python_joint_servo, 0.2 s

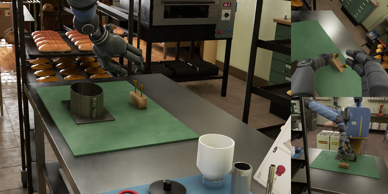R joints 117 46 -122 118 -41 -28 -161, 874 -179 138, 71 19 -67, 55 -75 36, 35, tips 0 -30 177, 15 28 178, -15 28 178. Torso joints 618. Camera 149 -1361 495, 53 79 -31, 84 -55 4
arm.servo_j([2.037, 0.801, -2.130, 2.063, -0.719, -0.486, -2.808])
arm.gripper.move(0.035)
arm.move_thumb(0.000, -0.030, 0.177)
arm.move_index(0.015, 0.028, 0.178)
arm.move_middle(-0.015, 0.028, 0.178)
torso.move(0.618)

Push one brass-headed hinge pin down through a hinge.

arm.servo_j([2.023, 0.766, -2.128, 2.037, -0.714, -0.537, -2.818])
